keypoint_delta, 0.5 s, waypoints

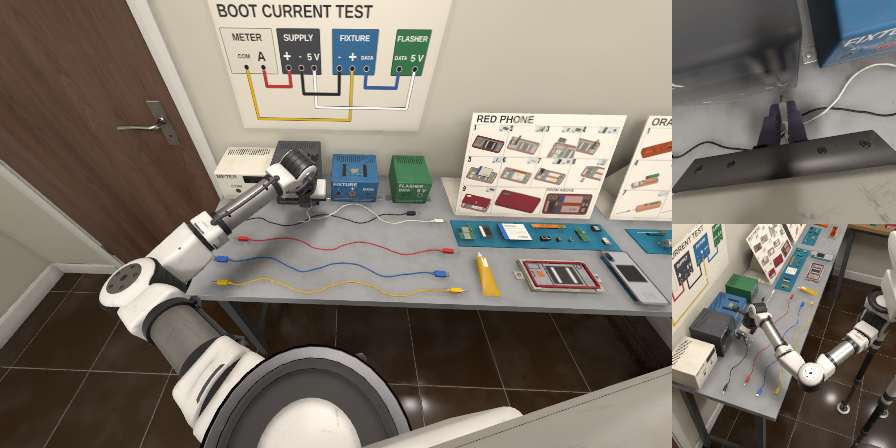R -82 547 564, 1 90 44, 100 0 -4, 11. Camera 596, 0 76 66, 100 0 0

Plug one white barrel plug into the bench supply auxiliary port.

R501500511508499501486499501
